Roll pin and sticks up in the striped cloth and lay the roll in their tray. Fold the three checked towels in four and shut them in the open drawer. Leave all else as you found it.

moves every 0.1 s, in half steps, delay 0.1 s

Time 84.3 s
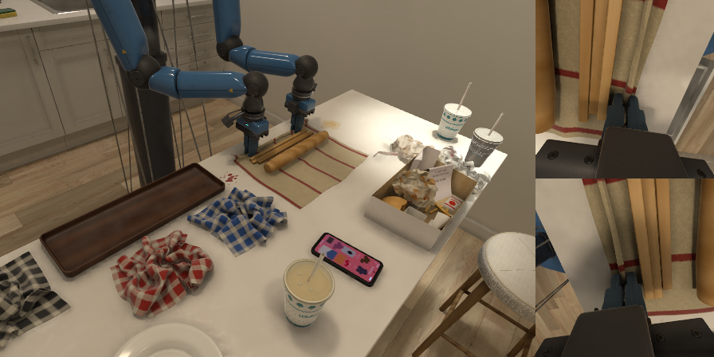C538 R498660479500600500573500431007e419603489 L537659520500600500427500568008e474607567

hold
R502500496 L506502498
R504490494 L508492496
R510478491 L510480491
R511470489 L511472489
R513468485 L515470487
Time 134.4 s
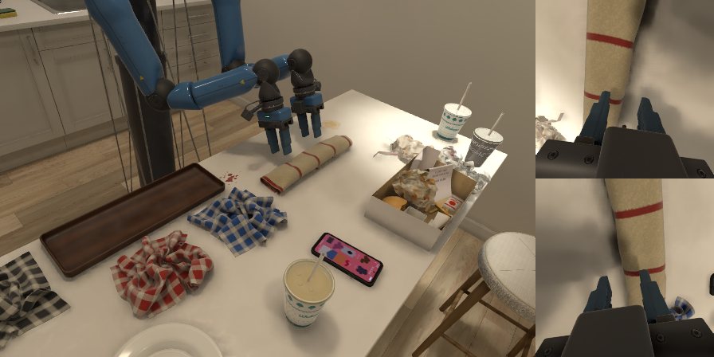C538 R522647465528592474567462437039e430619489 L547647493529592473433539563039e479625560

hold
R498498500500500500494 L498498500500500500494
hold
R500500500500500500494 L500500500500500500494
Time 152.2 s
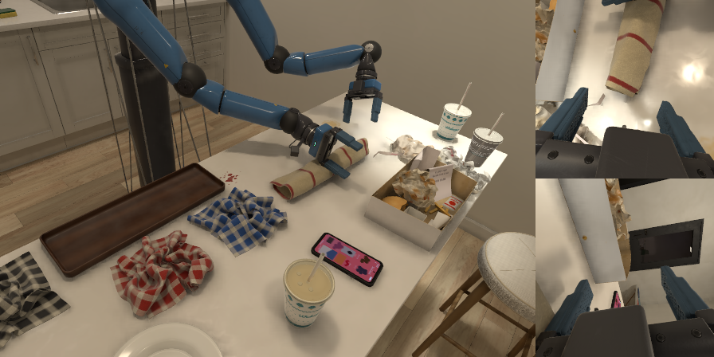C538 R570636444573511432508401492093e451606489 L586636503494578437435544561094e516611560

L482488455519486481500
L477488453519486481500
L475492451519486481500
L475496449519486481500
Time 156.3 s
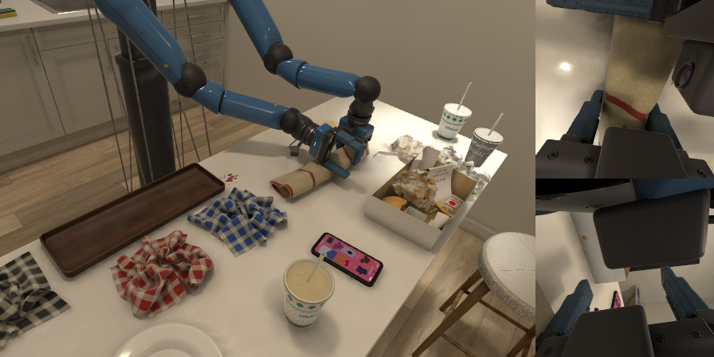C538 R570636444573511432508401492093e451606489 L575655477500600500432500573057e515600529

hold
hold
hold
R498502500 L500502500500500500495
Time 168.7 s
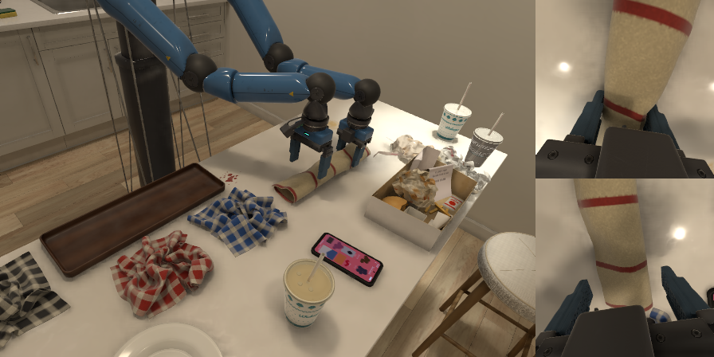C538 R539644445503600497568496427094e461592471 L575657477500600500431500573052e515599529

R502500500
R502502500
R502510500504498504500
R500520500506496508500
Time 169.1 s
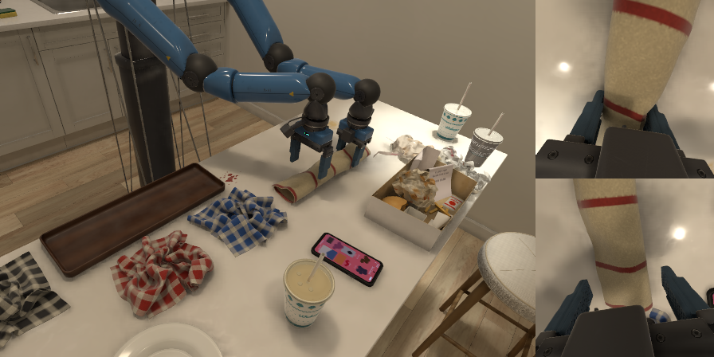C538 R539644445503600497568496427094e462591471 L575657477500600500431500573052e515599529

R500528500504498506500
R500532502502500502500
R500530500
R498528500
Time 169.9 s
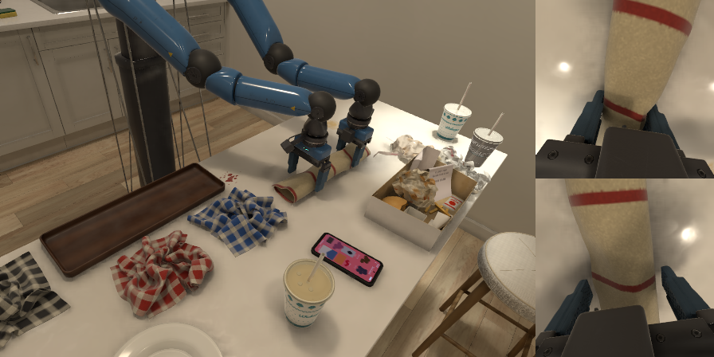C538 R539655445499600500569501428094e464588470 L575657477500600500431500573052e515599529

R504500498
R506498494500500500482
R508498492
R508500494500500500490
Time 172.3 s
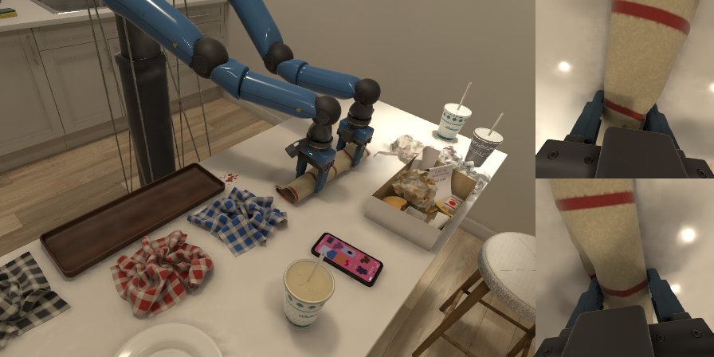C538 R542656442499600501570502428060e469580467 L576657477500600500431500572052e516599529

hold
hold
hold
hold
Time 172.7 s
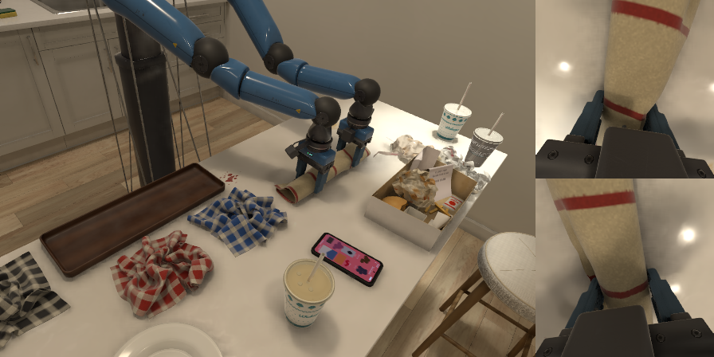C538 R541657442499600501570501428060e468581467 L576657477500600500431500572052e516599529

hold
R502502500
hold
hold
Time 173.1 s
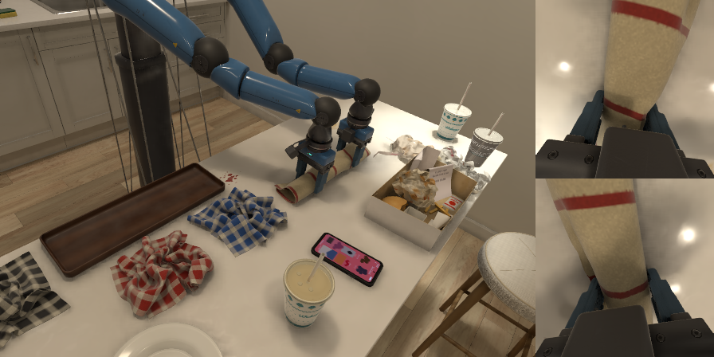C538 R542657442499600501570501428060e469580467 L576657477500600500431500572052e516599529

hold
hold
R500500500498500498460
R500500500498500498460
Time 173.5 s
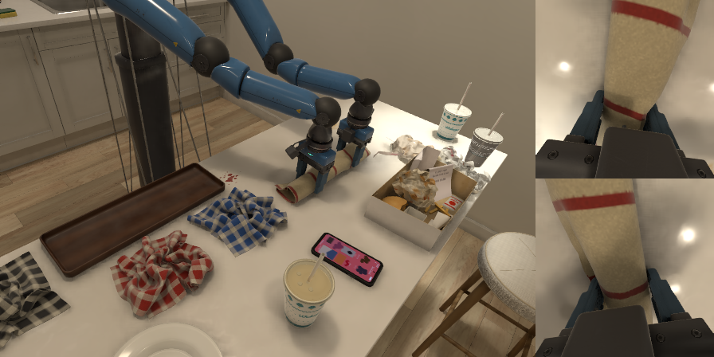C538 R542657442499600501570501428060e468581467 L576657477500600500431500572052e516599529

R502500500500500500460
hold
R500500498500500500490
R500504498500500500490
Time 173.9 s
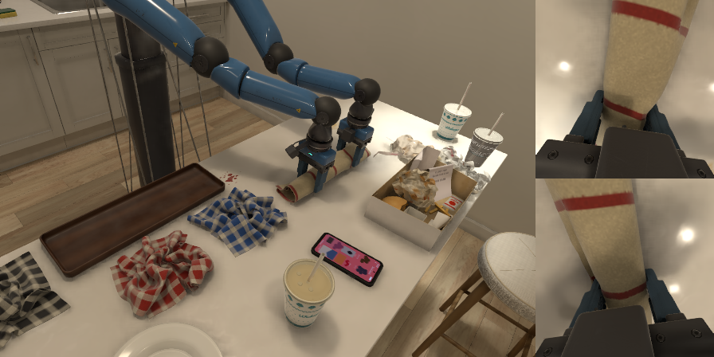C538 R542657443500600500570500428053e468581468 L576656477500600500431500572053e516599529

R502502496500500500490
R500506498502500502490
R500506500502500502490 L502506500500504500500
R500504500500500500490
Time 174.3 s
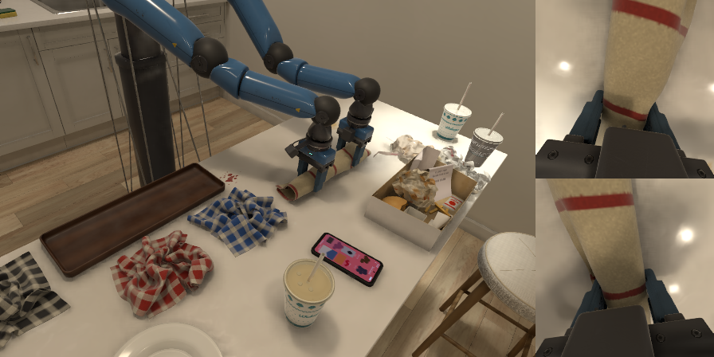C538 R542656442500600501569501428052e468580467 L576656477500600500430500572053e516599529

L498506502
hold
L510502491498502496490
L511508489500502500490
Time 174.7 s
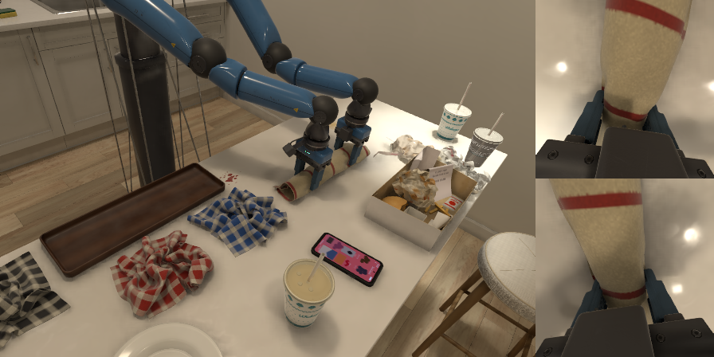C538 R539656445499600501569502428051e467582468 L573656479500600500431499573053e515600530

L519504479498502498490
hold
hold
hold
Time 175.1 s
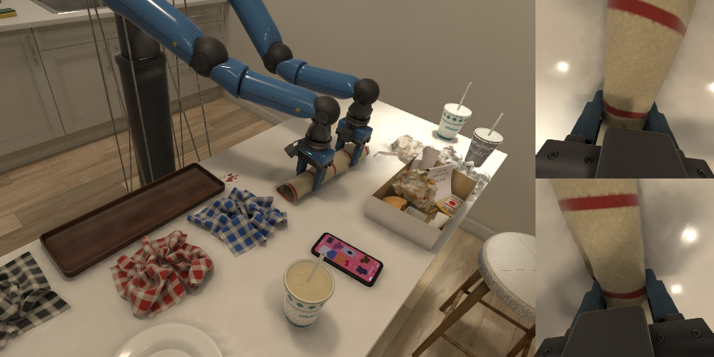C538 R541657443499600501569502428051e468581467 L575657477500600500431500572052e516599529

hold
hold
hold
hold
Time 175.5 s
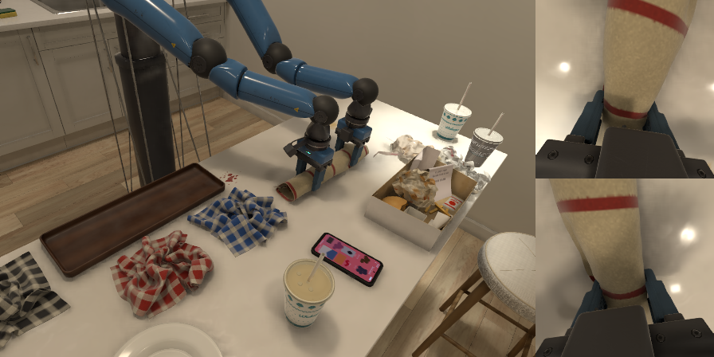C538 R541657444499600500569501428051e468582468 L574657478499600500431499572052e515600530

hold
hold
R504502494 L506500496
R506498494 L504496498
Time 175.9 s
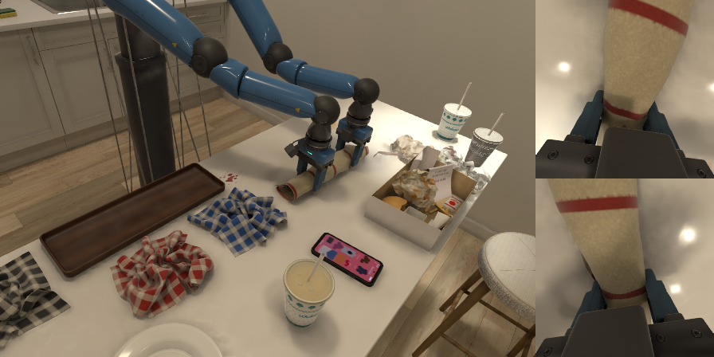C538 R541656443499600501570501428051e468582468 L575657477500600500431499572052e515599529

R504496494 L504496498
R504496494 L504494498
R508496492496500496490 L506494498
R506496492498500498490 L506496496
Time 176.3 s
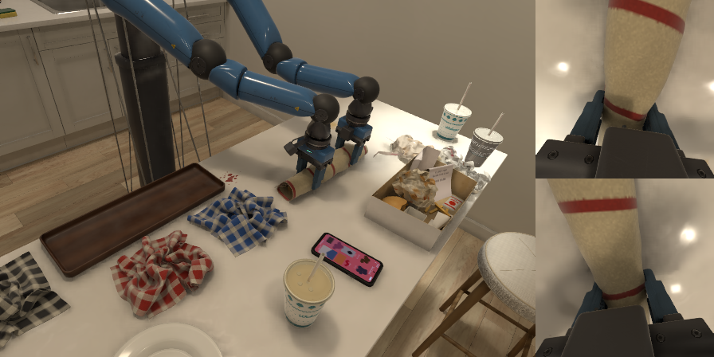C538 R540655445499600501570502428050e467583468 L574655479498600501431498573052e515600530

R502500494500500500490 L504500496
R500500496 L502500498
R496502502 L496500504
R494498504 L494498506
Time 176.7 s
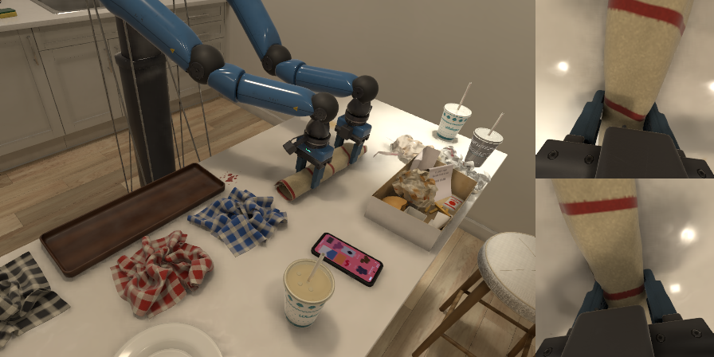C538 R540655444499600501570501428049e465586469 L574655478499600501431499572053e514601530

R494496504
hold
R498498500
hold
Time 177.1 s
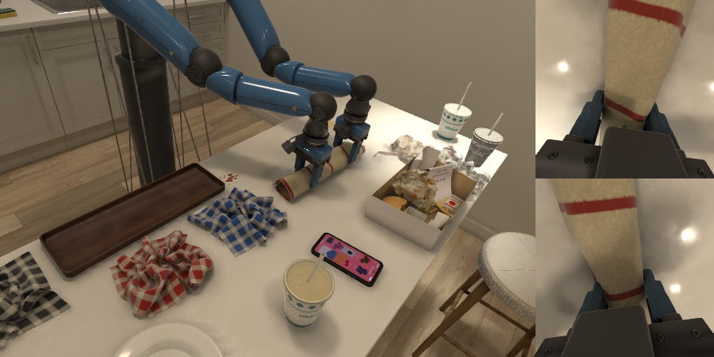C538 R539655445499600501570501428047e464588470 L573655479500600500431500572053e513602531

R500498498500502500490 L500496500498502498490
R498498500500500500490 L498496502498502498490
R498500500500500500490 L498498502500502500490
R498500500
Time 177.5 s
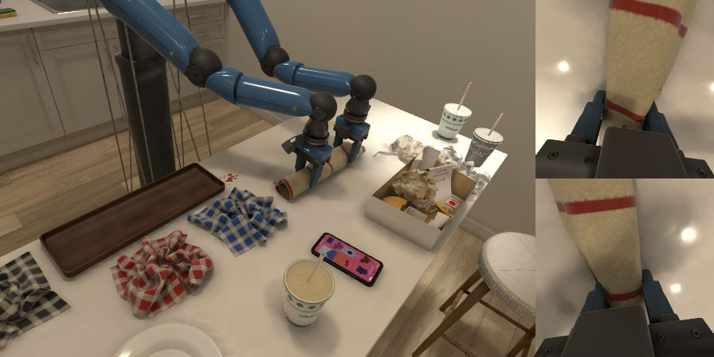C538 R539655445499600501570501428045e464588470 L573655479500600500431500572051e513603532

hold
hold
R498500500500500500490 L498502502500502500490
R500500500498500500490 L498504500500502500490
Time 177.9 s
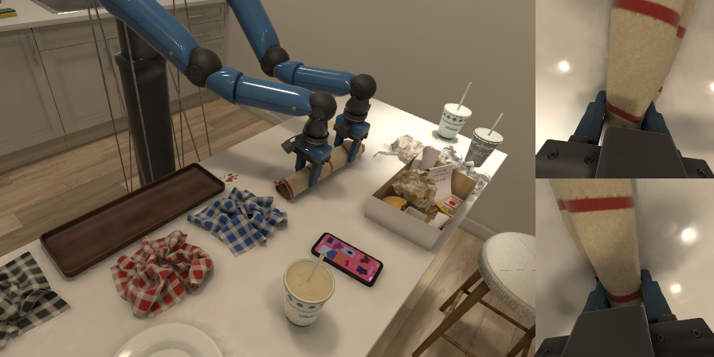C538 R539655445499600501570501428042e464588470 L573655479500600500431500572043e513603532

R500500500498502500490 L498504502500502502490
R500500500500502500500 L498504502500502502490
L498504502500502500490
hold
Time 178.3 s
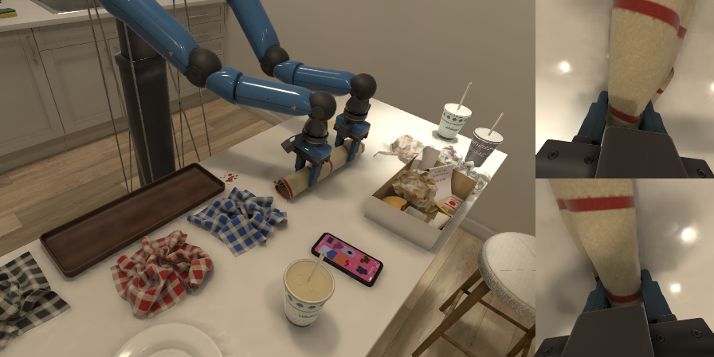C538 R539655445499600501570501428042e464588470 L573655479500600499431501573042e513603532

hold
hold
hold
hold
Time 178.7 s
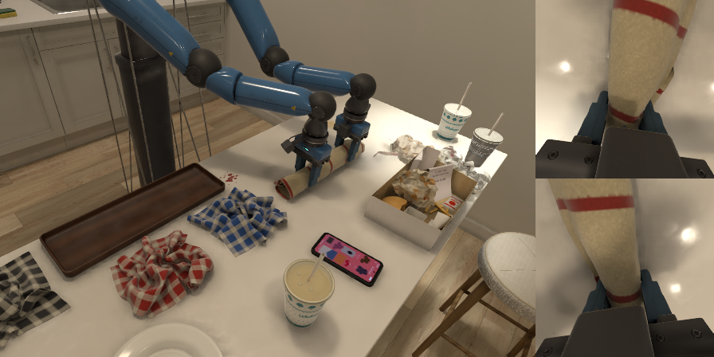C538 R539655445499600501570501428042e464588470 L573654479501600499431501572042e513603532

hold
hold
hold
hold
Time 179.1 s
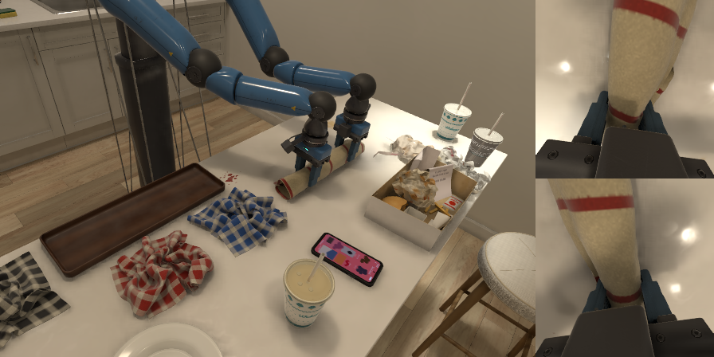C538 R539655445499600501570501428042e464588470 L573654479501600499431501572042e513603532

hold
hold
hold
hold
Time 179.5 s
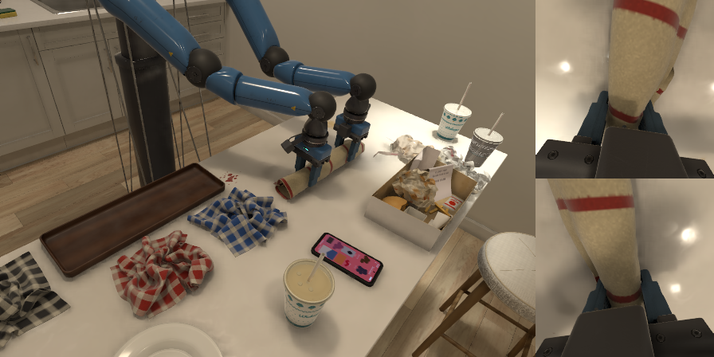C538 R539655445499600501570501428042e464588470 L573654479501600499431501572042e513603532

hold
L498504502502502502500
hold
hold
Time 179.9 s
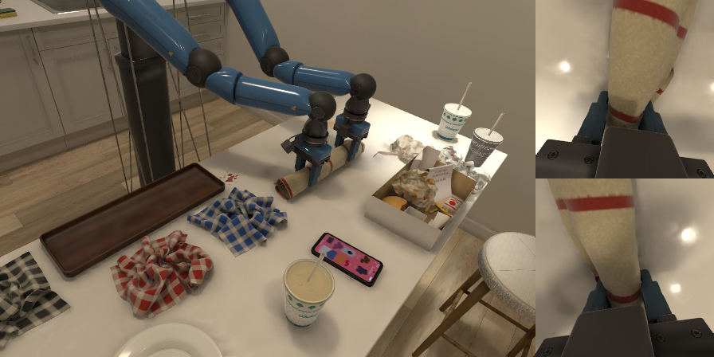C538 R539655445499600501570501428042e464588470 L573654479500600500431500572042e513603532

hold
hold
hold
hold
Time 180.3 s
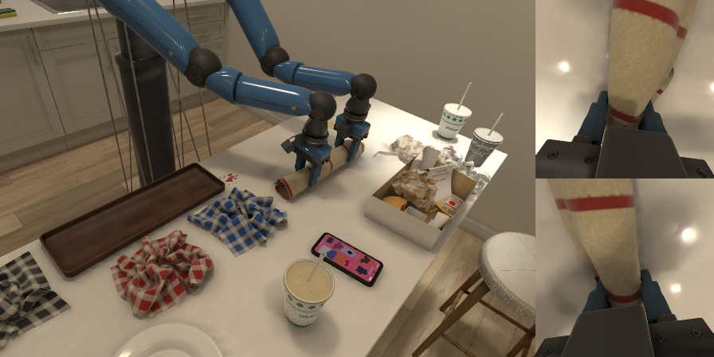C538 R539655445499600501570501428042e464588470 L573654479500600500431500572042e513603532

hold
hold
hold
hold
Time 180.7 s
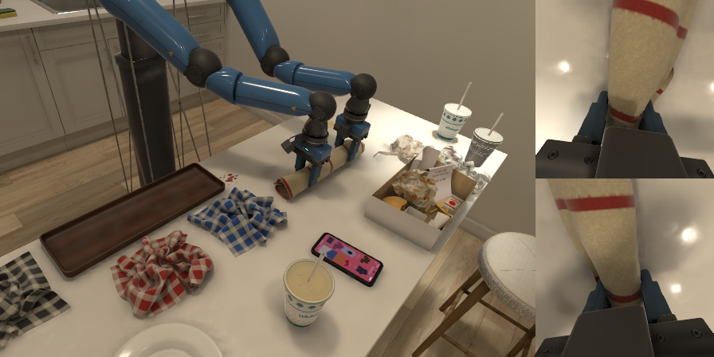C538 R539655445499600501570501428042e464588470 L573654479500600500431500572042e513603532

hold
hold
hold
hold
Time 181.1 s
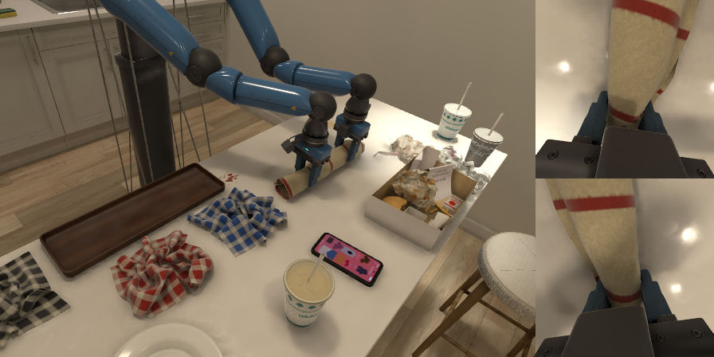C538 R539655445499600501570501428042e464588470 L573654479500600500431500572042e513603532

hold
hold
hold
hold
hold
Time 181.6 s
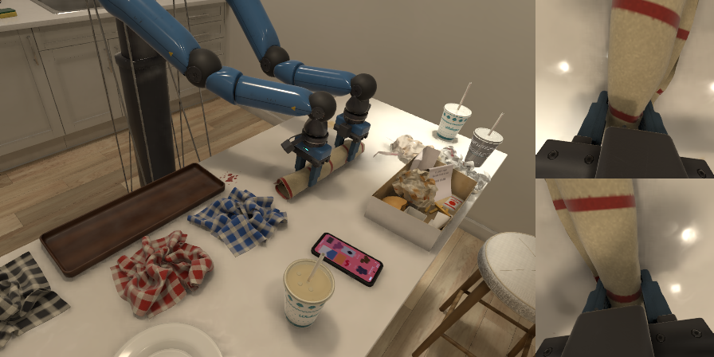C538 R539655445499600501570501428042e464588470 L573654479500600500431500572042e513603532

hold
hold
hold
hold
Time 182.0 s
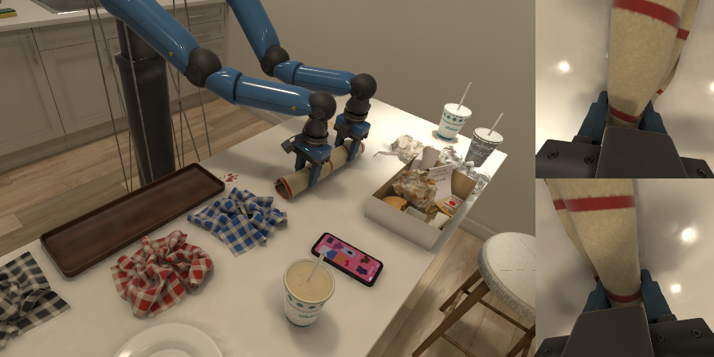C538 R539655445499600501570501428042e464588470 L573654479500600500431500572042e513603532

R496500504498500498500 L492504506500502500500
R489498511 L485502515498502498500
R481496519496500496500 L475500523498500496500
R473494523496498496500 L470498530498500496500
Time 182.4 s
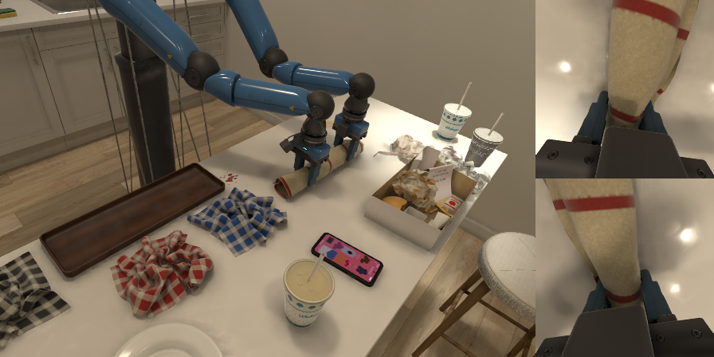C538 R537655446500600500570500429042e460594472 L571654481501600498431502572042e509607535

R471492528496498496500 L466496532496500496500
R471492528496500494500 L466494530496500496500
R469494526494500494500 L467496528496502494500
R469494524494500494500 L465496526496502494500
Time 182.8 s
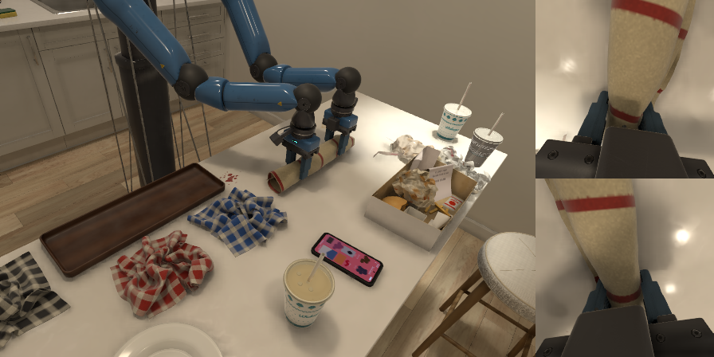C538 R531654452504600496571494430041e451604477 L564654487505600495430507571042e501614542

R469494522494500494500 L465496526496500494500
R469494522494500492500 L465498524496500494500
R467494522496500494500 L463498524496502494500
R465494520496500494500 L463496522496502494500
